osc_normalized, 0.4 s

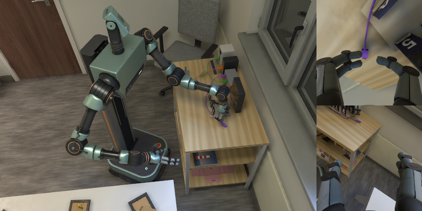R 447 -248 141, 61 62 -49, 79 -47 38, 126, tips 0 -75 146, 12 74 147, -12 74 147. L 638 195 54, 13 -4 -99, 30 95 0, 29, tips 0 24 129, 12 -22 130, -12 -23 130. Base. Camera 813 -938 1558, -32 55 -77, 90 42 -8

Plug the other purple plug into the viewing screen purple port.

[0.001, -0.002, -0.001, 0.000, 0.000, 0.000, -1.00, 0.000, 0.000, 0.000, 0.000, 0.000, 0.000, 0.000, 0.000, 0.000, 0.032, -0.091, -0.152, 0.002, 0.014, -0.049, 0.54, 0.000, 0.000, 0.000, 0.000, 0.000, 0.000, 0.000, 0.000, 0.000, 0.000, 0.000, 0.000]
